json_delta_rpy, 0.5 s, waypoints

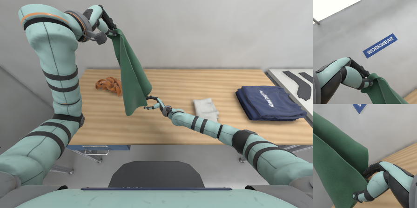R 469 59 1004, 0 100 -9, 100 0 0, 50, tips 13 8 105, 18 71 105, 4 70 105. L 506 145 1368, 61 -33 -72, -76 -2 -65, 1, tips 14 -28 106, 20 -42 105, 2 -41 106. Base. Head 0 53. Camera 72 0 1529, 60 0 -80, 0 -100 0

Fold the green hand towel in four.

{"right": {"position": {"x": 0.3, "y": 23.9, "z": -2.0}, "rotation": {"roll": -0.1, "pitch": 0.0, "yaw": -0.1}, "thumb": {"thumb_x": -0.2, "thumb_y": -0.7, "thumb_z": 0.0}, "index": {"index_x": -0.2, "index_y": 0.6, "index_z": 0.0}, "middle": {"middle_x": 0.0, "middle_y": 0.2, "middle_z": 0.2}}, "left": {"position": {"x": 0.0, "y": 0.5, "z": 0.1}, "grip": 0.00, "thumb": {"thumb_x": 0.3, "thumb_y": -19.8, "thumb_z": -6.7}, "index": {"index_x": -3.8, "index_y": 11.8, "index_z": -4.9}, "middle": {"middle_x": 1.7, "middle_y": 7.1, "middle_z": -3.8}}}
